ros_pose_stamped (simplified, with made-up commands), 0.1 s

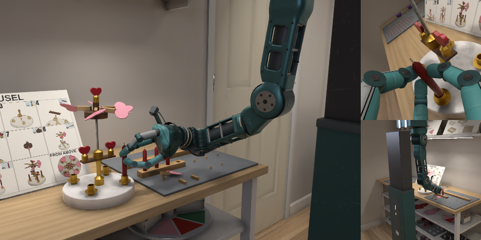R 354 296 914, 25 93 -28, 43 -36 -83, 12, tips 0 -12 151, 15 9 152, -12 7 152. Base. Camera -368 689 1162, 77 -61 -18, -62 -78 0
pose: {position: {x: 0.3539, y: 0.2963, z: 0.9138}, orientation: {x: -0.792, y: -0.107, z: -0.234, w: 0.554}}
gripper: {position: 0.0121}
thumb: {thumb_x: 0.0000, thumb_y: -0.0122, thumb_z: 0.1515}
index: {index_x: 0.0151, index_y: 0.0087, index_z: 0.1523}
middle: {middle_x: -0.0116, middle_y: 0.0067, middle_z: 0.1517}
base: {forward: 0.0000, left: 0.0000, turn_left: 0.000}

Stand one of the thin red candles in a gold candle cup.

pose: {position: {x: 0.3539, y: 0.2964, z: 0.9103}, orientation: {x: -0.792, y: -0.108, z: -0.233, w: 0.554}}
gripper: {position: 0.0000}
thumb: {thumb_x: 0.0000, thumb_y: -0.0058, thumb_z: 0.1484}
index: {index_x: 0.0000, index_y: 0.0027, index_z: 0.1452}
middle: {middle_x: -0.0046, middle_y: 0.0067, middle_z: 0.1487}
base: {forward: -0.0001, left: 0.0000, turn_left: 0.000}
